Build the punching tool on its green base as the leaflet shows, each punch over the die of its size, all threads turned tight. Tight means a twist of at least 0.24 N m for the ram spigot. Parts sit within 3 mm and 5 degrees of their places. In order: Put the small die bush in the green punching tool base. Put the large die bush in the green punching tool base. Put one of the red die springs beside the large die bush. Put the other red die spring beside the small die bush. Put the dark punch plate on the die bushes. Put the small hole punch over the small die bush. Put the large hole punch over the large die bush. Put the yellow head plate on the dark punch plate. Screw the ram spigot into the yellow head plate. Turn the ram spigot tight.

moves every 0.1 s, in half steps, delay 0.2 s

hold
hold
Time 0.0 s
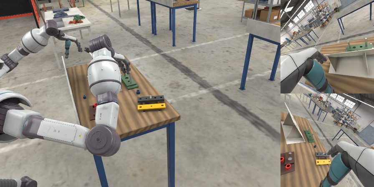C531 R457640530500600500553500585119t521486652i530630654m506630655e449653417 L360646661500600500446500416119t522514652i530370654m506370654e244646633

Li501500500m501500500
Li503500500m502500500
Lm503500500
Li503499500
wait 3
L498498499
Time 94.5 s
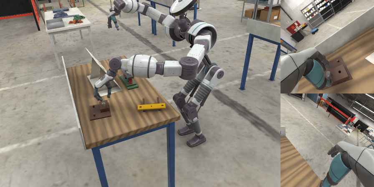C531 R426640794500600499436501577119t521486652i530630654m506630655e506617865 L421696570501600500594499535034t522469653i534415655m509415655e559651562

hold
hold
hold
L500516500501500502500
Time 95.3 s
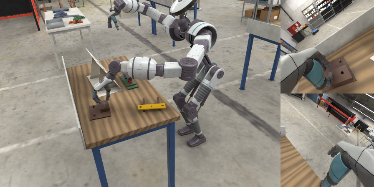C531 R426640794500600499436501577119t521486652i530630654m506630655e506617865 L421700569499600500594501535034t522469653i534415655m509415655e560654562

hold
hold
hold
Lt500497500i500502500m501502500
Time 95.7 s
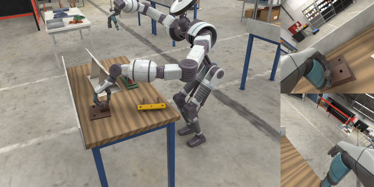C531 R426640794500600499436501577119t521486652i530630654m506630655e506617865 L420703569499600500593501536034t522469653i534415655m509415655e560655562

Lt500494500i500505500m501505500
Li500505500m500505500
Lt500495500i500505500m500506500
Lt500495500i500505500m500506500
Li500505500m500506500
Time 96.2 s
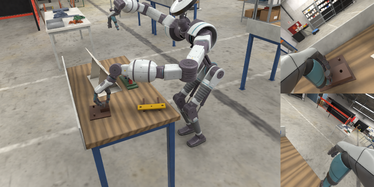C531 R426640794500600499436501577119t521486652i530630654m506630655e506617865 L420703569499600500593501536023t522463653i534420655m509420655e560655562

Lt499495500i500506500m500506500
Lt500495498i499503499m500503498
Lt501482494i499507497m499508496
Lt503471488i498512495m499513493
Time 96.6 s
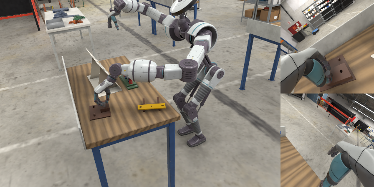C531 R426640794500600499436501577119t521486652i530630654m506630655e506617865 L420703569499600500593501536016t522461654i534424655m509425655e560655562

L500496500t504468487i498515494m499515493
L500482500
L500466500t503471489
L500456500
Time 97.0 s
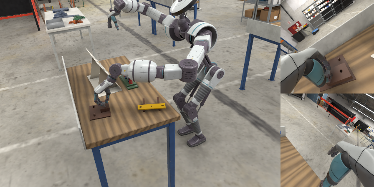C531 R426640794500600499436501577119t521486652i530630654m506630655e506617865 L420703569499600500593501536012t522458652i535424654m509425654e560654562

L502450506e496472499
L508444523
L517442545
L526452572
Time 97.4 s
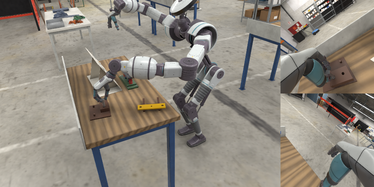C531 R426640794500600499436501577119t521486652i530630654m506630655e506617865 L421692571499600500593501536012t522458652i535425654m509425654e560649562

L532464587
L534474594e507486496
L535480596e500486500
L535484598e498490501
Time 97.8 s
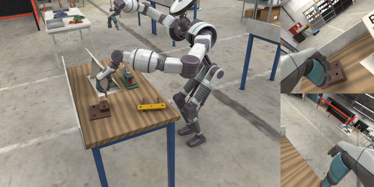C531 R426640794500600499436501577119t521486652i530630654m506630655e506618865 L428683588498600500593502536012t522458652i535425654m509425654e562646561

L534482599501502498500e489488505
L535488598e487492506
L532480599e478488510
L530486600e474490511
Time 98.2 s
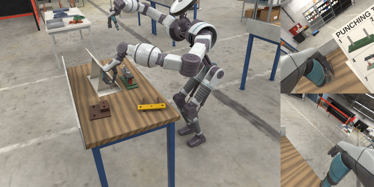C531 R426640794500600499436501577119t521486652i530630654m506630655e506617865 L436680609498600500593501535012t522458652i535425654m509425654e561644561

L528484600
L526482601
L524482601
L520482602e448484529
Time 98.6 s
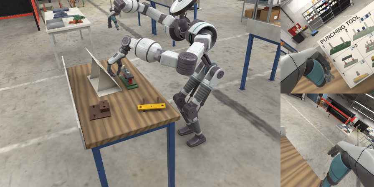C531 R426640794500600499436501577119t521486652i530630654m506630655e506617865 L442677627499600500593501536012t522458652i535425654m509425654e555643564

L518482603e443478534
L518484603e440478539
L516484602499500498500e439480542
L513484598e436484547
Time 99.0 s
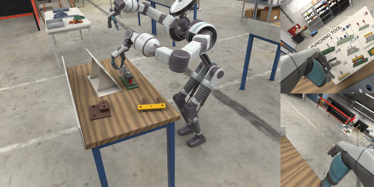C531 R426640794500600499436501577119t521486652i530630654m506630655e506617865 L447674650499600500593501535012t522458652i535425654m509425654e543639571

L510486589e442486545
L507488569t504471488i496516494e454490538
L505490546e470488527
L504496522
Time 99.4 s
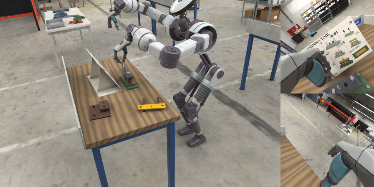C531 R426640794500600499436501577119t521486652i530630654m506630655e506617865 L450670671500600500593500536012t522458652i534424654m509425654e531636581

L502498506
hold
hold
L500500500
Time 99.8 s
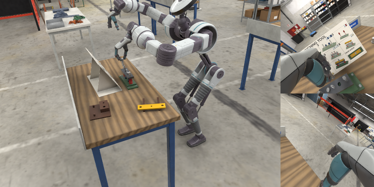C531 R426640794500600499436501577119t521486652i530630654m506630655e506617865 L450670674500600500593500535013t522458652i534424654m509425654e530635583

hold
hold
hold
hold
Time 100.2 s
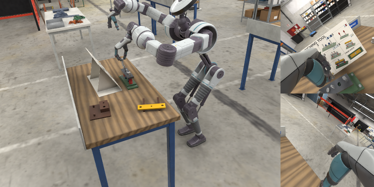C531 R426640794500600499436501577119t521486652i530630654m506630655e506617865 L450670674500600500594500535013t522458652i534424654m509425654e530635583

L514514505
L523530508
L521542507
L514544505
L507538502
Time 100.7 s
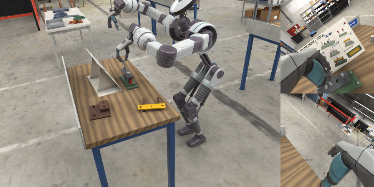C531 R426640794500600499436501577119t521486652i530630654m506630655e506617865 L454677675500600500594500535013t522458652i534424654m509425654e530638582

L501528502
L500520500
L500514500e501502498
L500508500e501498498
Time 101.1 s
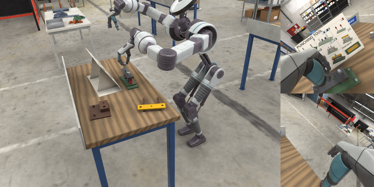C531 R426640794500600499436501577119t521486652i530630654m506630655e506617865 L454682675500600500594500535013t522458652i534424654m509425654e530642581

L500504500
L500504500
L500506500
L500504500
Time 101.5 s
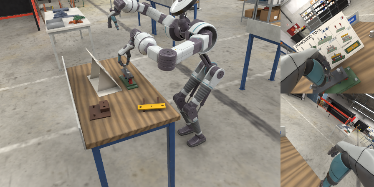C531 R426640794500600499436501577119t521486652i530630654m506630655e506617865 L454684675500600500594500535013t522458652i534424654m509425654e531643581

hold
hold
hold
L500512500
L500524500
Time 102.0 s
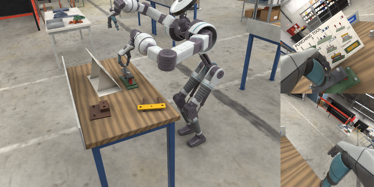C531 R426640794500600499436501577119t521486652i530630654m506630655e506617865 L454685675500600500594500535013t522458652i534424654m509425654e531643581

L502534499
L502534499
L502532499
L502524501e502508499
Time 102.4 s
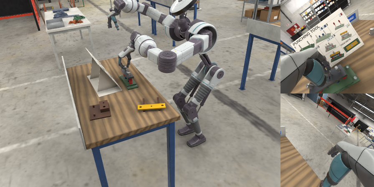C531 R426640794500600499436501577119t521486652i530630654m506630655e506617865 L455692675500600500594500535013t522458652i534424654m509425654e531647581

L501514502e500502500
hold
hold
hold
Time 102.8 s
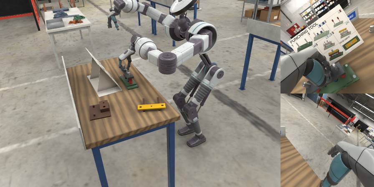C531 R426640794500600499436501577119t521486652i530630654m506630655e506617865 L455695675500600500593500535013t522458652i534424654m509425654e531648581

Lt503478493i498513496m499512495
L502498499t501493498i499504499m500504499
Lt500501500i500499500m500499500
hold
hold
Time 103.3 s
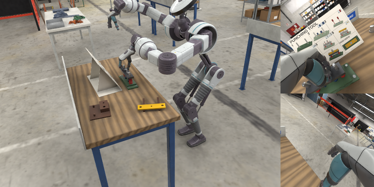C531 R426640794500600499436501577119t521486652i530630654m506630655e506617865 L455694675500600500593500535014t522459653i534424655m509425655e531648581

L500496500
L500480500t500501500i500499500m500498500
L501460498500496500500t500506500i500495500m500494500
L508442483500488500500t499510500i500491500m500490500e503466497
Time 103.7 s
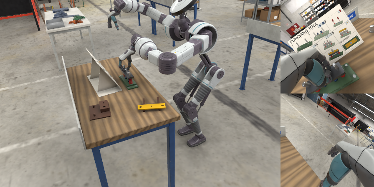C531 R426640794500600499436501577119t521486652i530630654m506630655e506617865 L455694675500600500594500535016t522460653i534422655m509424654e531648581

L515436465500480500500t499512500i500489500m500489500e513462488
L526456437500474500500t500512500i500488500m500489500e532474474
L537484415499472498500t500512500i500488500m500489500e554492456
L542508403499472498500t500512500i500488500m500489500e564506453
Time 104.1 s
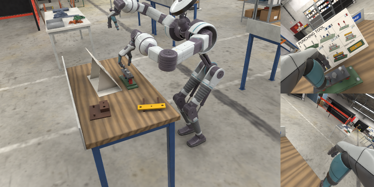C531 R426640794500600499436501577119t521486652i530630654m506630655e506617865 L458681668499600500588500548041t521472653i534410655m509411654e534641578

L542522403499472498500t500509500m500491500e566514455
L542528405499472498500i500497500m500495500e571512456
L540528406498470501500e568512462
L542528405498470501500e571516464
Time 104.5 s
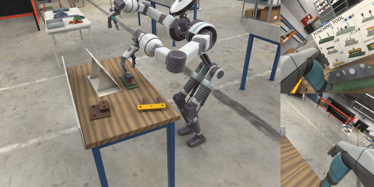C531 R426640794500600499436501577119t521486652i530630654m506630655e506617865 L466684650500600501578500563063t521483653i534399655m509400655e549643567

L542528405499472498500e572512468
L542528405499472498500e573510470
L540524406498472499500e573510472
L541528408498472499500e574512473
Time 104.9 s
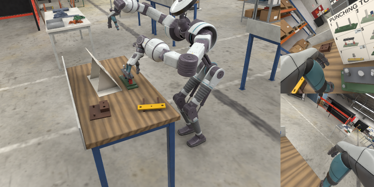C531 R426640794500600499436501577119t521486652i530630654m506630655e506617865 L474690629500600501562500578065t521484653i534399655m509399655e566646559

L541526408498470501500e573508478
L543530407500470500500e572510482
L540526406500472500500e572506484
L540526406498472499500e570506485
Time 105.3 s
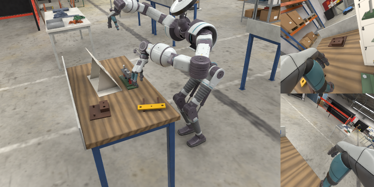C531 R426640794500600499436501577119t521486652i530630654m506630655e506617865 L483696608500600500543500590065t521484653i534399655m509399655e582648554

L540526406498472499500e564508491
L540526406499472498500e562506493
L542526405500470500500e562500493
L541526410498472501500
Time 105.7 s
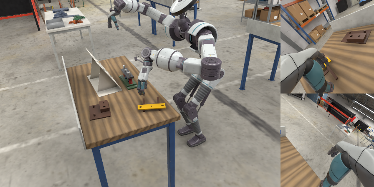C531 R426640794500600499436501577119t521486652i530630654m506630655e506617865 L493702585500600501521499598065t521484653i534399655m509399655e597650552

L535522418498474501500
L526518437498480501500
L518514460498488499500
L509506481498494499500
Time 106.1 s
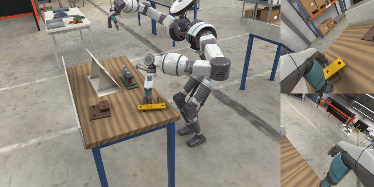C531 R426640794500600499436501577119t521486652i530630654m506630655e506618865 L499707569500600501503499600065t521484653i534399655m509399655e607650551

L503502495
L500500500500500500500
hold
hold
